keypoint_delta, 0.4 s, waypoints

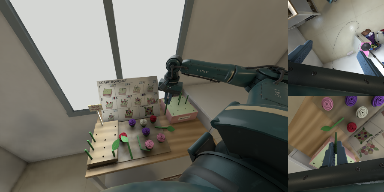R 128 359 425, -1 100 -1, -93 0 38, 7. L -413 235 -88, 1 100 0, -44 1 -90, 110. Base. Head -36 37. Camera 594, 0 60 80, 100 0 0

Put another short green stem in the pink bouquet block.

R627513575490501498511501506 L500500500 B500500500
